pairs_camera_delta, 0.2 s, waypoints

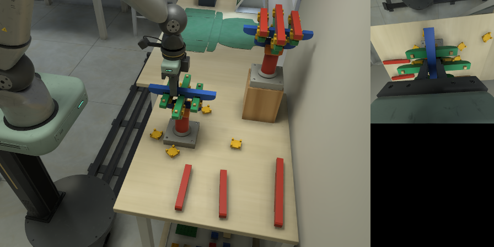R -33 -106 917, 0 71 70, 19 -69 70, 19. Base. Camera 1524, 1 -71 -70

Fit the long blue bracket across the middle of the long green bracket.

position x=+0 y=+7 z=+7 grip=-19 | base forward=+0 left=+0 turn_left=+0.0
